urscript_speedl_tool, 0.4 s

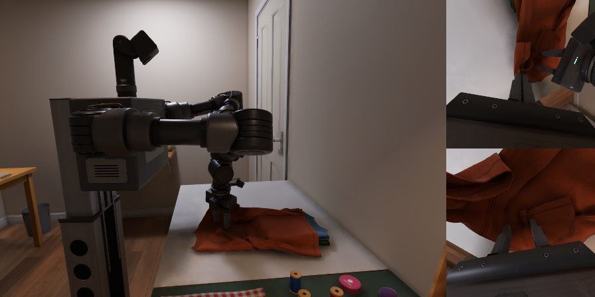R -16 427 838, -1 98 19, 74 14 -66, 40. L -8 339 948, 3 94 -34, -44 -29 -85, 2. Base. Camera 468, 0 18 98, 100 2 0

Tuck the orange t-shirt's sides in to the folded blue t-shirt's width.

speedl(in_tool([0.003, 0.027, -0.121, 0.03, 0.04, -0.07]), a=5) # right
rq_move(163) # right
speedl(in_tool([0.000, 0.000, 0.000, 0.00, 0.00, 0.00]), a=5) # left
rq_move(255) # left
set_base([0.000, 0.000, 0.000])
